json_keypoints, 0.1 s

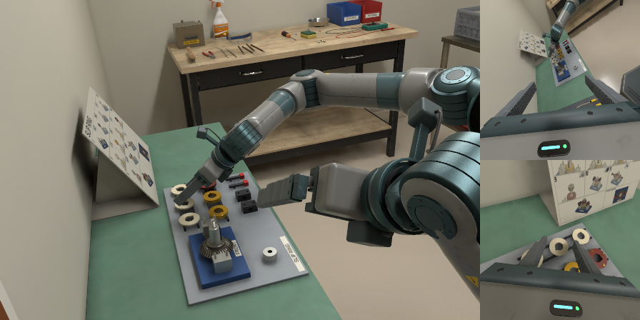R 662 -576 56, 54 -47 -70, -66 -75 0, 68. L 615 22 348, 2 -82 -57, -88 25 -40, 128. Base. Camera 863 439 685, -30 -83 -47, -92 38 -8
{"right": {"points": [597.8, -519.5, 140.0, 691.3, -543.7, 56.4, 633.1, -609.2, 56.2]}, "left": {"points": [612.5, 121.4, 415.8, 549.5, 40.9, 318.7, 680.2, 3.9, 377.3]}, "base": [0.0, 0.0, 0.000]}

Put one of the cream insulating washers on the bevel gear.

{"right": {"points": [602.8, -524.5, 119.3, 696.4, -548.5, 35.7, 638.3, -614.1, 35.4]}, "left": {"points": [612.5, 121.2, 415.7, 549.4, 40.7, 318.6, 680.2, 3.7, 377.3]}, "base": [0.1, -0.1, 0.000]}
